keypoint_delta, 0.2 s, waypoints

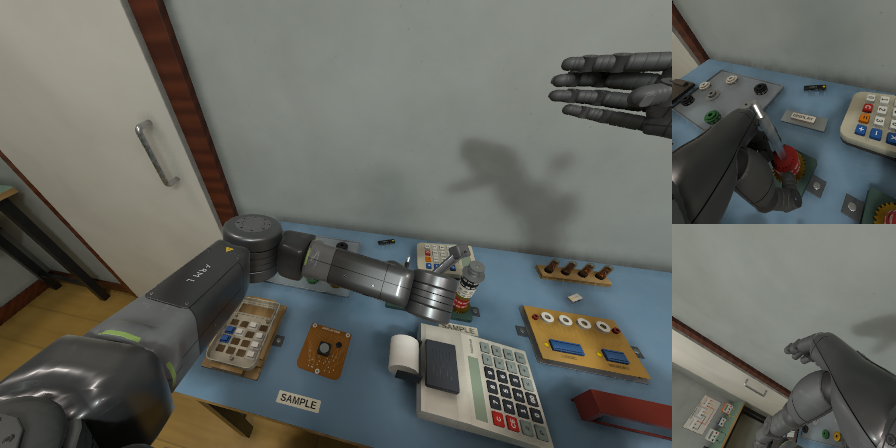R 262 63 283, -99 3 17, 17 1 99, 96, tips 15 -12 123, 21 106 124, 4 106 125, -13 107 122, -28 104 102. L 147 521 365, 31 92 24, 61 0 -79, 24, tips 16 -20 107, 16 -74 108, 7 -44 74, -10 -41 66, -21 -39 59. Camera 568, -1 65 76, 100 2 0

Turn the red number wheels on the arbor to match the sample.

R499500500501500501501500501 L503500496494501513494501501t500499500i500501500m500500500r500500500l500500500
